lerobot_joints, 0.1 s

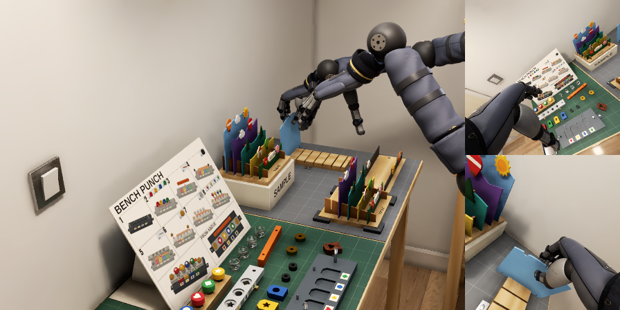R joints 66 24 -72 55 43 -46 36, 760 -183 151, 12 1 -99, 99 7 12, 13, tips 15 33 124, 21 61 126, 4 61 125, -12 62 122, -28 64 109. L joints 3 73 39 118 79 -100 17, 404 459 431, 0 0 -100, -100 0 0, 96, tips 15 12 123, 21 -106 124, 4 -106 125, -13 -107 122, -28 -104 102. Torso joints 812. Base. Camera 50 1599 929, 42 -80 -43, -89 -45 -4
{"right_j1.pos": 66.0, "right_j2.pos": 23.6, "right_j3.pos": -71.5, "right_j4.pos": 55.0, "right_j5.pos": 43.0, "right_j6.pos": -45.7, "right_j7.pos": 36.0, "right_grip.pos": 14, "right_thumb_x.pos": 15.0, "right_thumb_y.pos": 32.6, "right_thumb_z.pos": 124.5, "right_index_x.pos": 21.0, "right_index_y.pos": 60.6, "right_index_z.pos": 125.6, "right_middle_x.pos": 4.1, "right_middle_y.pos": 60.8, "right_middle_z.pos": 125.3, "right_ring_x.pos": -12.2, "right_ring_y.pos": 61.5, "right_ring_z.pos": 121.7, "right_little_x.pos": -27.6, "right_little_y.pos": 63.6, "right_little_z.pos": 109.5, "left_j1.pos": 3.3, "left_j2.pos": 72.8, "left_j3.pos": 38.7, "left_j4.pos": 118.0, "left_j5.pos": 79.1, "left_j6.pos": -99.9, "left_j7.pos": 16.9, "left_grip.pos": 100, "left_thumb_x.pos": 15.0, "left_thumb_y.pos": 12.0, "left_thumb_z.pos": 123.1, "left_index_x.pos": 21.1, "left_index_y.pos": -105.7, "left_index_z.pos": 124.2, "left_middle_x.pos": 4.0, "left_middle_y.pos": -106.2, "left_middle_z.pos": 125.3, "left_ring_x.pos": -12.6, "left_ring_y.pos": -106.9, "left_ring_z.pos": 121.5, "left_little_x.pos": -28.1, "left_little_y.pos": -104.4, "left_little_z.pos": 102.2, "t1.pos": 811.6, "forward.pos": 0.0, "left.pos": 0.0, "turn_left.pos": 0.0}

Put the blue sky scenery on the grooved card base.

{"right_j1.pos": 65.4, "right_j2.pos": 24.1, "right_j3.pos": -71.6, "right_j4.pos": 56.1, "right_j5.pos": 42.2, "right_j6.pos": -45.7, "right_j7.pos": 37.0, "right_grip.pos": 13, "right_thumb_x.pos": 14.9, "right_thumb_y.pos": 33.2, "right_thumb_z.pos": 124.7, "right_index_x.pos": 21.0, "right_index_y.pos": 60.5, "right_index_z.pos": 125.6, "right_middle_x.pos": 4.1, "right_middle_y.pos": 61.4, "right_middle_z.pos": 125.3, "right_ring_x.pos": -12.2, "right_ring_y.pos": 61.5, "right_ring_z.pos": 121.7, "right_little_x.pos": -27.6, "right_little_y.pos": 63.6, "right_little_z.pos": 109.5, "left_j1.pos": 3.3, "left_j2.pos": 72.8, "left_j3.pos": 38.6, "left_j4.pos": 118.0, "left_j5.pos": 79.1, "left_j6.pos": -99.8, "left_j7.pos": 16.9, "left_grip.pos": 100, "left_thumb_x.pos": 15.0, "left_thumb_y.pos": 12.0, "left_thumb_z.pos": 123.1, "left_index_x.pos": 21.1, "left_index_y.pos": -105.6, "left_index_z.pos": 124.2, "left_middle_x.pos": 4.0, "left_middle_y.pos": -106.2, "left_middle_z.pos": 125.3, "left_ring_x.pos": -12.6, "left_ring_y.pos": -106.9, "left_ring_z.pos": 121.5, "left_little_x.pos": -28.2, "left_little_y.pos": -104.4, "left_little_z.pos": 102.2, "t1.pos": 811.7, "forward.pos": 0.0, "left.pos": 0.0, "turn_left.pos": 0.0}
